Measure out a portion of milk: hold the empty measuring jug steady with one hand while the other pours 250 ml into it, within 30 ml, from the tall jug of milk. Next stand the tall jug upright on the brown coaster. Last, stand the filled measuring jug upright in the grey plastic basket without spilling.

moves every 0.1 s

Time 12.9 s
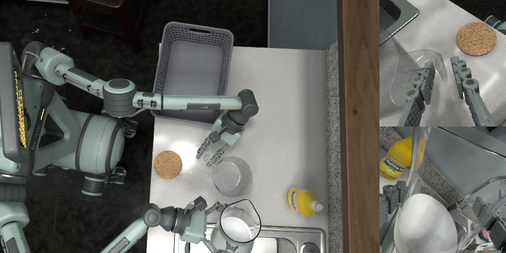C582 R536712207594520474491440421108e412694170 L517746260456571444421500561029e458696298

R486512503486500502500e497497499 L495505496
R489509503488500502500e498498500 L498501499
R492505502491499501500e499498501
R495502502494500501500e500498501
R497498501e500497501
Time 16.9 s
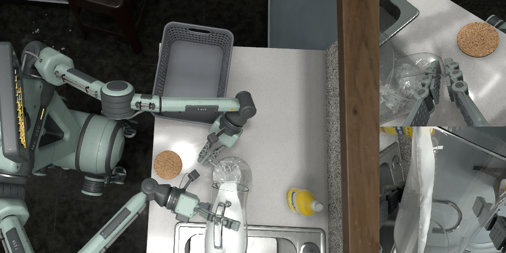C582 R533714215593502464500400494108e417683183 L516746259457571444421501561009e457696297

R499496501497500500500e500498502
Re499498502
R499496501498500501500
hold
R499496501497500500500
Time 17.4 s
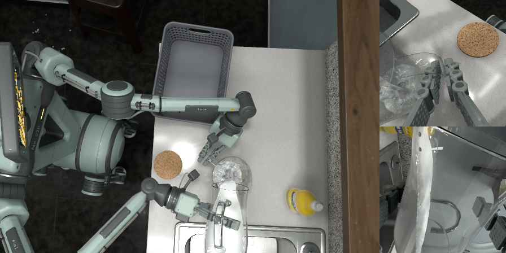C582 R533714216593501464500400496108e417682183 L516746259457571444421501561009e457696297

hold
R499498500499500500500
R499500499502500500500
R499502497506500500500
R499505496511500500500
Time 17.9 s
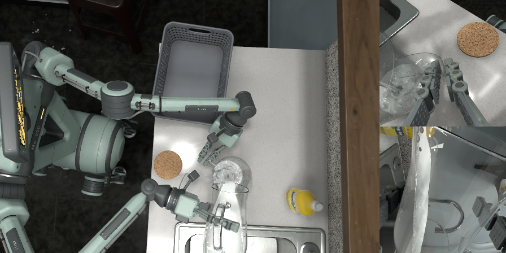C582 R533715215593503464499401488108e417684182 L516746259457571444421501561009e457696297

R499508495514500499500e498509490
R499507494516500499500e497510488
R499505494516500499500e496509488
R498503494515500499500e495508489
R498501495514500498500e495508490
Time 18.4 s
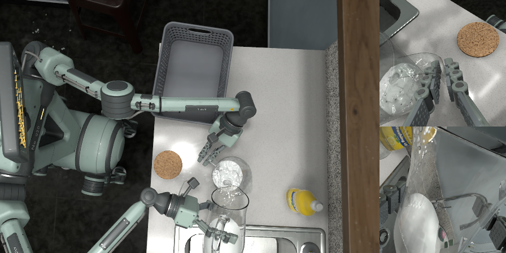C582 R532719211594512467495411455108e415690176 L516746259457571444421501561009e457696297

R499498496512500499500e495505492
R499495497508500500500e495502494
R498494498503500500500e497500497
Re499499500
hold
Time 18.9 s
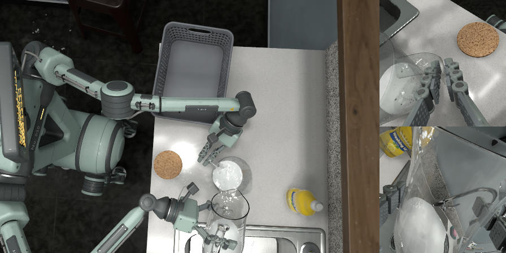C582 R532719210594515468494417445108e413692172 L516746259457571444421501561009e457696297

hold
hold
hold
R500498500
hold
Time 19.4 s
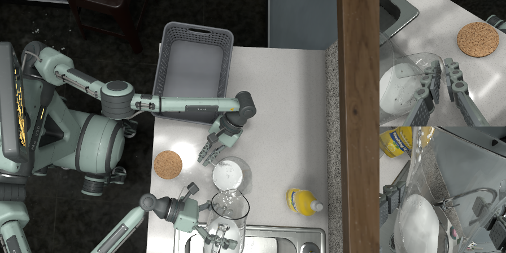C582 R532719210594515468494417445108e413692173 L516746259457571444421501561009e457696297

hold
R499498501499500500500
hold
hold
hold
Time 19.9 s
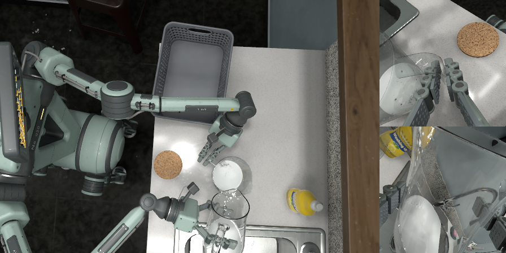C582 R532719210594514469494417444108e414692172 L516746259457571444421501561009e457696297

R498496500500499501500
R496495500502497501500
R494494500505495502500
R493494500507493503500e483500488
R491492499509492504500e479501485
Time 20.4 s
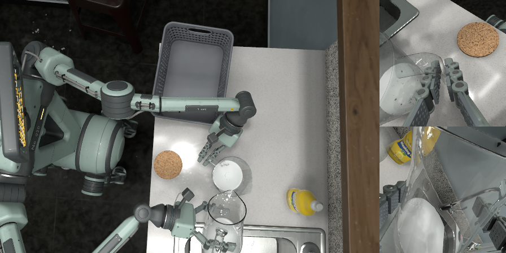C582 R530718209596521479503424435108e408693168 L516746259457571444421501561009e457696297

R490491499511491504500e477503484
R489491500512490503500e477504485
R488492502511490503500e477504486
R486494504511490504500e479504488
R484496506512490504500e480504489
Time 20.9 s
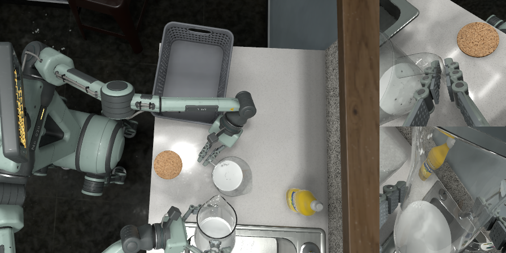C582 R524715210595530505522445420108e396696160 L516746259457571444421501561009e457696297

R481497509512490503500e480505489
R479499511511490503500e480505490
R477501514512490504500e481506491
R476503516512489504500e482507492
R474504519512489504500e482508492
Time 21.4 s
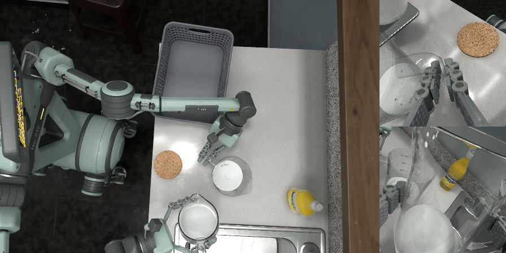C582 R512717218589531533542469415108e385701154 L516746259457571444421501561009e457696297

R473505521511489504500e485510493
R473505526510488503500e489513493
R474505530509486503500e494516493
R475504534506484503500e501519494
R476504537504483502500e507520496
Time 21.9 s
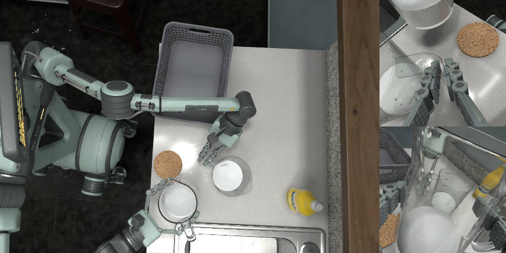C582 R498721234575527560565487425108e380709151 L516746259457571444421501561009e457696297

R478504539502483501500e513517499
R480503541501482500500e518515501
R481503542500482500500e522513503
R482506540499483501500e523511504
R487514528499487500500e517511503
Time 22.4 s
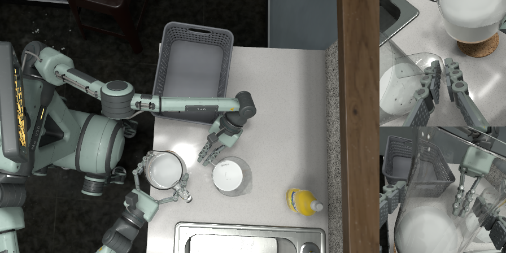C582 R488724256552527581586489449108e390717151 L516746259457571444421501561009e457696297

R492522516499492500500e510513501
R496523507e504513499
R498519503e501508499
R499513500e499504499
R499509499e499504499
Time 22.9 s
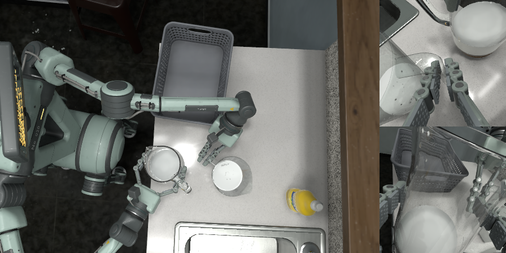C582 R487735258548527583588489453108e393724151 L516746259457571444421501561009e457696297

R499503500500500500500e500501500
Re500500500
Re500499500
Re500499500
Re500499500
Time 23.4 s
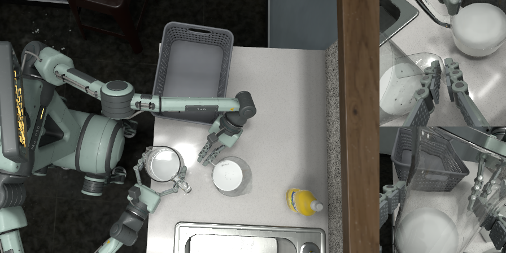C582 R486736259548526584588489453108e393725151 L516746259457571444421501561009e457696297

Re500499500
Re498497499
Re498497499
Re500498500
Re500498500
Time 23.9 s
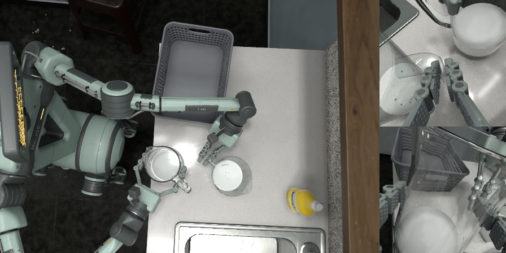C582 R486736259548526584588489453108e393724151 L516746259457571444421501561009e457696297

Re500499500
Re500500500
Re500499500
Re498497499
R500500500501500499510
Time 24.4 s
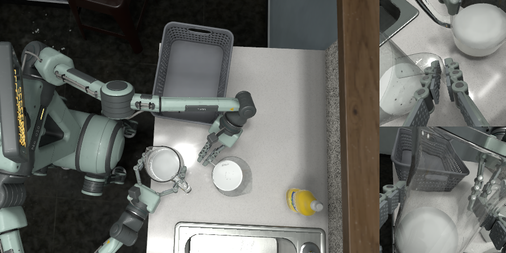C582 R486736259548526584588489453108e393724151 L516746259457571444421501561009e457696297

hold
hold
hold
hold
hold
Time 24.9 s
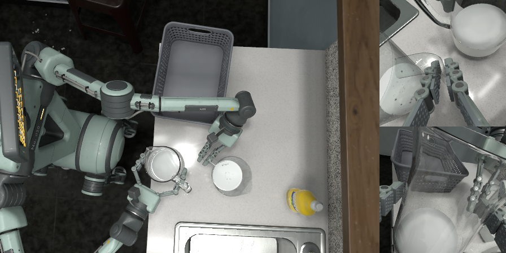C582 R487736259548525584588489453116e393725151 L516746259457571444421501561009e457696297

hold
hold
hold
hold
R497499496e494496498
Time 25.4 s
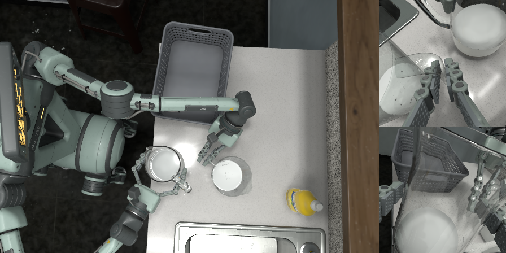C582 R486736258548525584588489453116e393725151 L516746259457571444421501561009e457696297

R492497489e487498496
R487493480
R482491472
R478490468 L500497500
R477490467 L500492500
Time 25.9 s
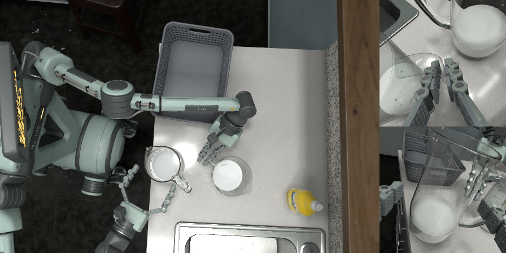C582 R477732245549525584587489453116e379727147 L516746259456571444421500561009e458696297

R477489466 L499483501
R475490464 L499472503
R473491462 L498463509498498498500
R472491461 L495461517498496498500
R475492466 L492464526499494498500
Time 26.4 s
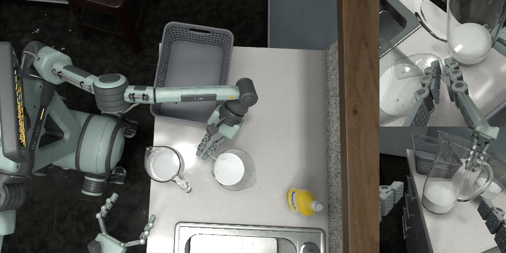C582 R462727224549525584587489453116e355730147 L514729265459571442418499558008e455689300

R482494475 L490469532499493499500e480470504
R490497485 L489473535499492499500e481469509
R496499494 L489474537500492499500e481470512
L488476538500492499500e482473512
L488479540499491499500e483476512
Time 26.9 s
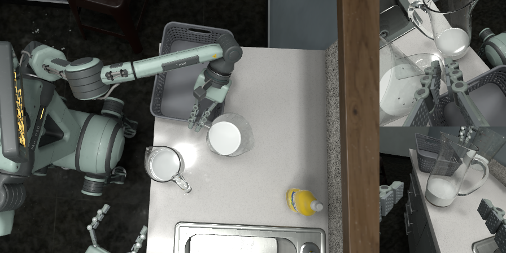C582 R458725219548525584588489453116e348730148 L508715285469571436410500543008e445673304

L488484542500490499500e484479513
L488488543500490499500e483477520
L488492544500489499500e484479521
L488496545500489499500e487484516
L489500544500489499500e490488513
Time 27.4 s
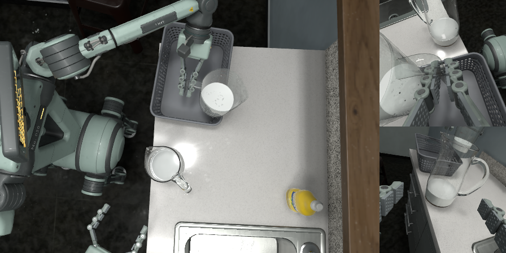C582 R458725219548525584588489453116e348731148 L502711309483570431403499523008e436662313

L489503544500489499500e491490513
L489504545500489499500e493491514
L489503545500489499500e493492515
L489506543501489499500e495493515
L489511540501489499500e497495514
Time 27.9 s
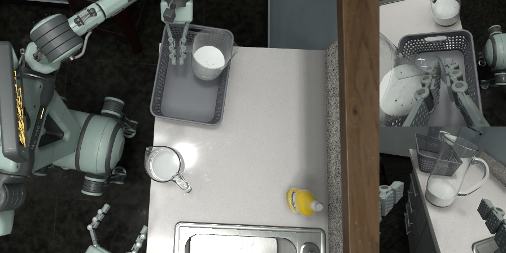C582 R458725219548525584588489453116e348730148 L496715334499570429400499500008e433658322

L492519532500492499500e501498512
L495528520500495499500e506502508
L498534510501498499500e509505503
L499536503e511507501
L500535500e511508501
